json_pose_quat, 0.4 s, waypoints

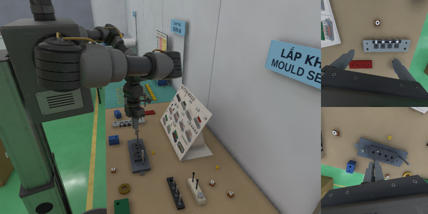R 342 64 160, 0 0 -100, 32 -95 0, 5. L 439 334 142, 1 0 -100, -90 43 -1, 110. Base. Camera 81 -771 728, 39 80 -46, 90 -44 0
{"right": {"position": [0.342, 0.064, 0.160], "rotation": [0.002, 0.987, 0.162, -0.002], "gripper": 0.005}, "left": {"position": [0.439, 0.334, 0.142], "rotation": [0.002, -0.533, 0.846, -0.003], "gripper": 0.110}, "base": [0.000, 0.000, 0.000]}

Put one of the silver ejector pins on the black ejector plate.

{"right": {"position": [0.341, 0.069, 0.096], "rotation": [-0.002, 0.987, 0.161, 0.001], "gripper": 0.000}, "left": {"position": [0.439, 0.333, 0.142], "rotation": [0.001, -0.528, 0.849, -0.001]}}
